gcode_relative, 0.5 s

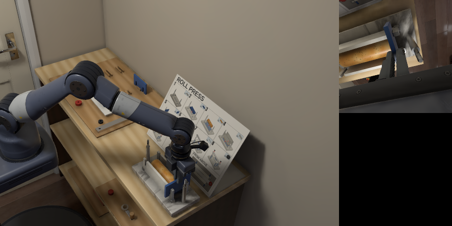R 431 -493 115, 0 0 -100, -5 -100 0, 7. Base. Camera -165 -1126 1122, 50 59 -63, 78 -62 4

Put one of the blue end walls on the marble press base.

G91 G1 X0.0 Y-0.1 Z-12.3 A0.0 B0.0 C0.0 S0.1
